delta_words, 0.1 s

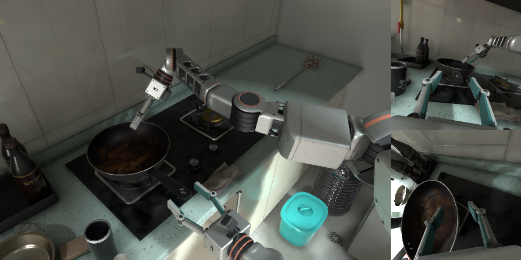R -215 628 852, -54 79 -31, 2 38 92, 70. L -24 609 487, -66 1 75, 75 0 66, 80. Camera 743, 0 62 79, 100 0 0

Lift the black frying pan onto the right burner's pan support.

R left 6 down 9 near 3 tipaway 0 L left 7 away 8 tipaway 0
